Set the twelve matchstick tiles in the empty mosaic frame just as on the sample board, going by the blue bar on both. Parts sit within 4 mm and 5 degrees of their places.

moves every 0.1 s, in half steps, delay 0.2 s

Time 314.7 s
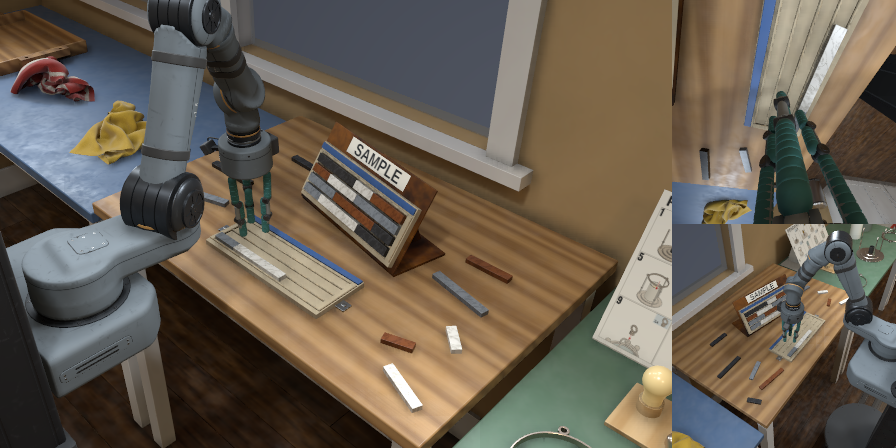C534 R458701553503600506526505403030e443582514

R507500606511500494500
R513500607511500494500
R521498606513500494500
R527498605513500494500
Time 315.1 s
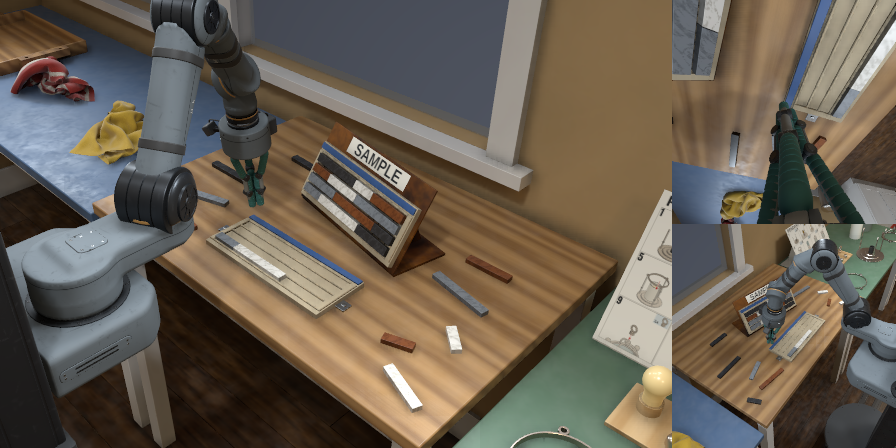C534 R458701574506599512526510404002e442586524

R535500601513500494500
R541500600513500494500
R548498597513500494500
R554500594511500494500
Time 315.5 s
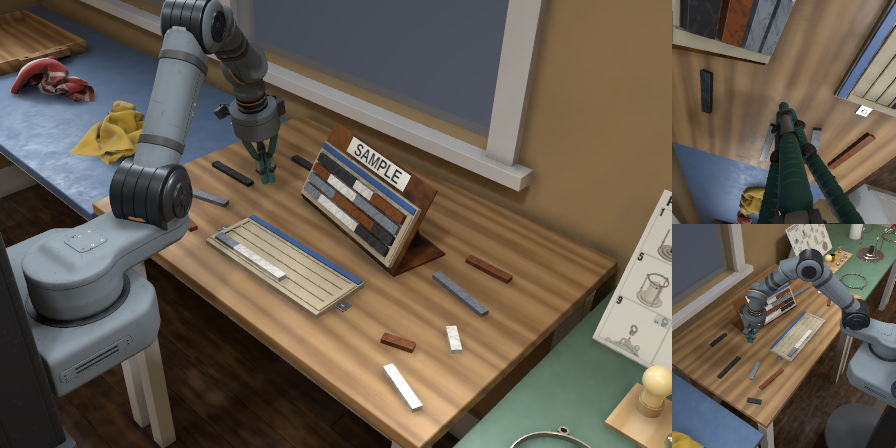C534 R463701597510598519526516405002e442595536

R559504591511500494500
R565508588513500494500
R563512578513500494500
R556516565511502494500
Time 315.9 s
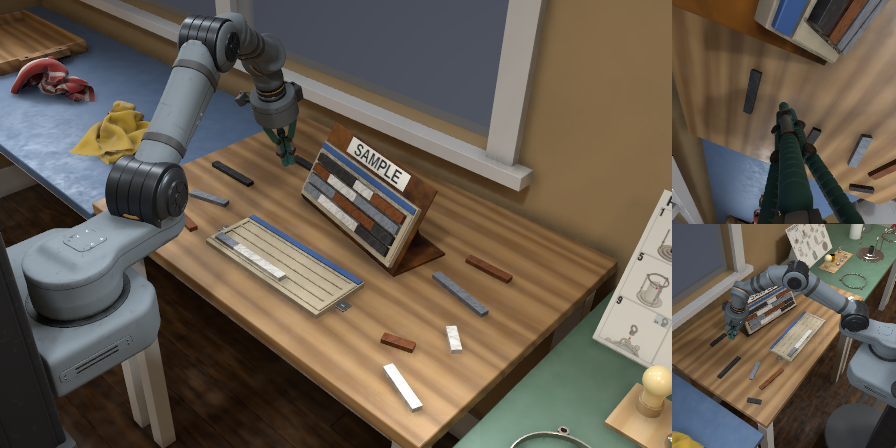C534 R476701620514595527527523406002e448612549

R543514547
R530510531506500497500
R517506515
hold
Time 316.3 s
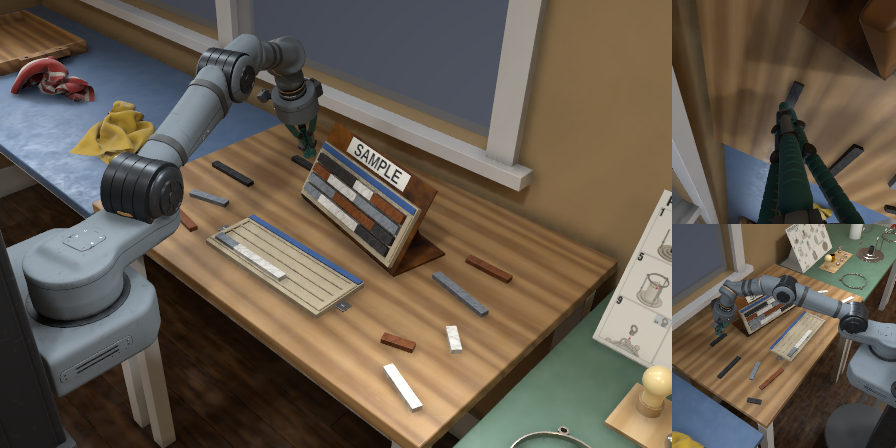C534 R486704632516593532527527408002e451628555

R502500502
hold
hold
hold
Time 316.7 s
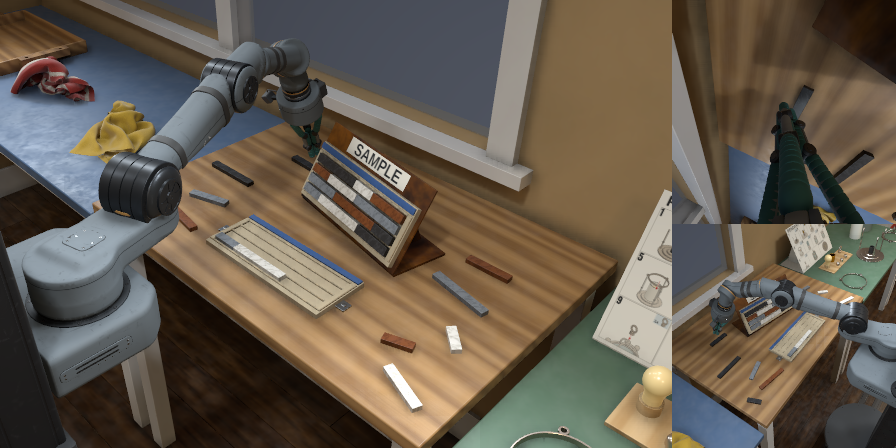C534 R487705634517593533527528408002e451630555

hold
R498510498500498500500
R496522499500496500500
R496526499
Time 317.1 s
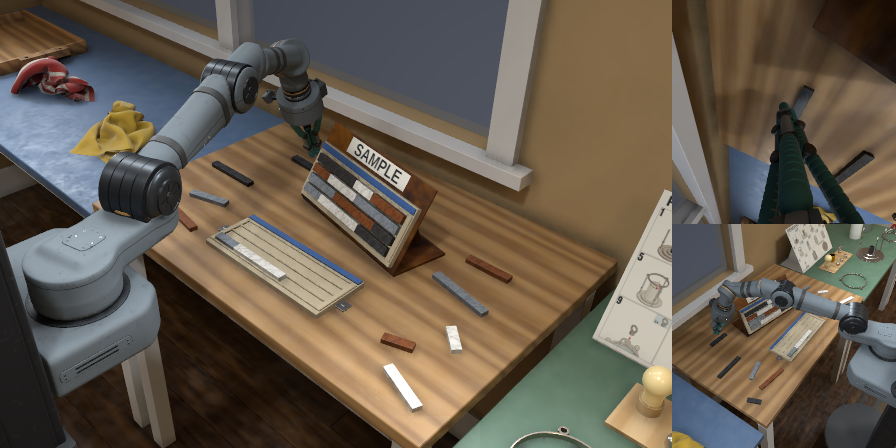C534 R487706633517593533528528408002e452630555

R498520500500498500500
R500510500
hold
hold
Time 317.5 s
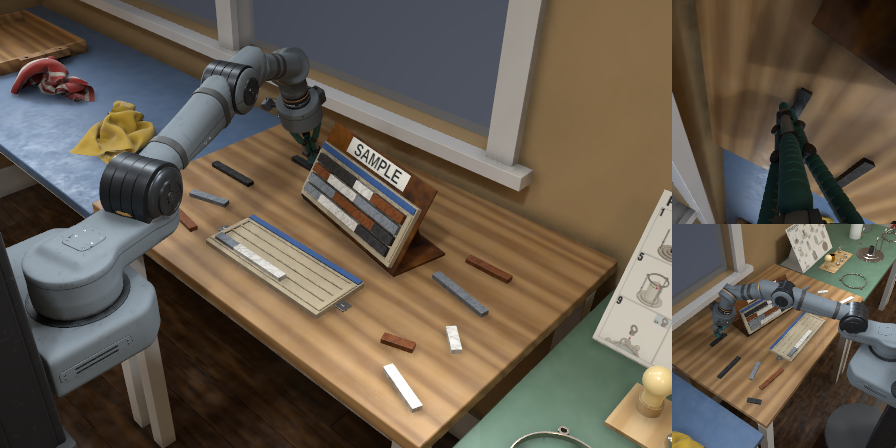C534 R487709633516593534529528409002e452630555

R497508494
R492508487
R481508473
R471508461
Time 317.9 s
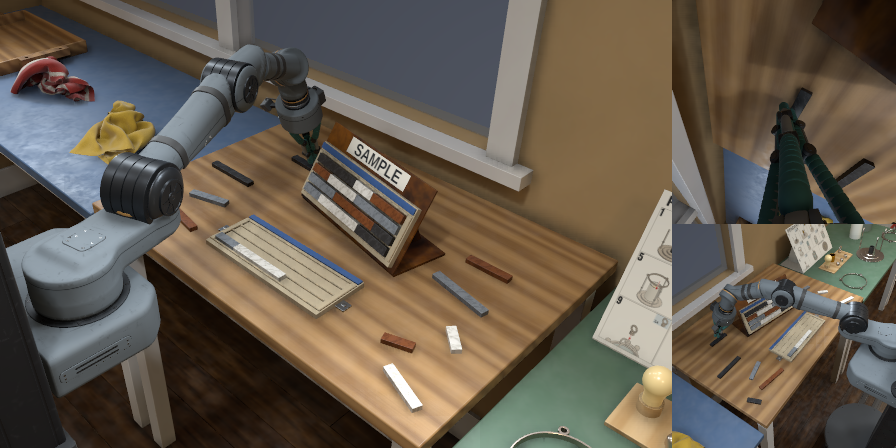C534 R486709633517592535529529409002e452627554

R465508452
R461508444
R459508440496500503500
R459508442e490458469
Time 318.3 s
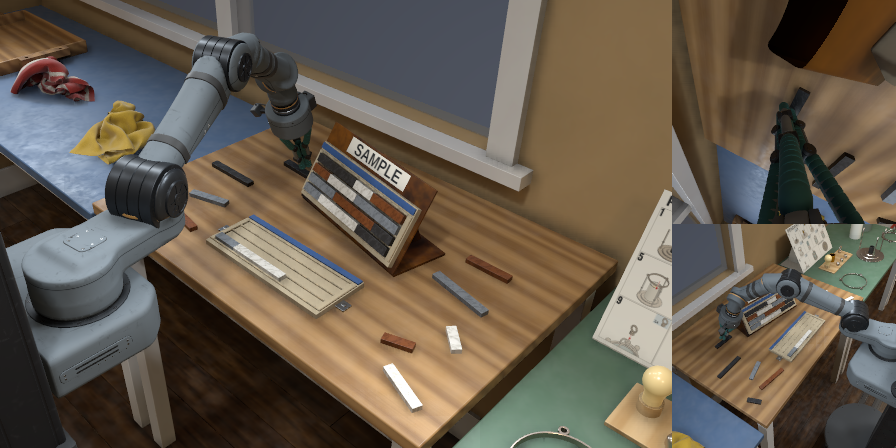C534 R481709625517592535529529409002e450617550

R464508448
R469508453
R476508466
R484506477
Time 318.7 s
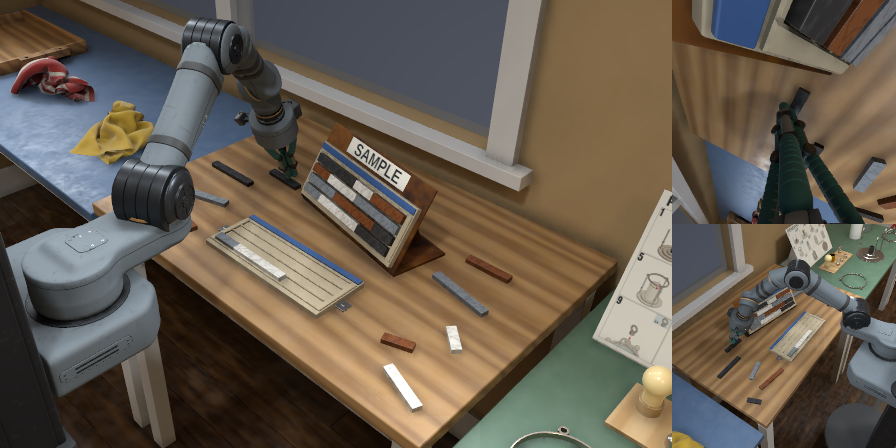C534 R473709614517592535529529409002e447606544

R492506487
hold
hold
R499492496498500500510
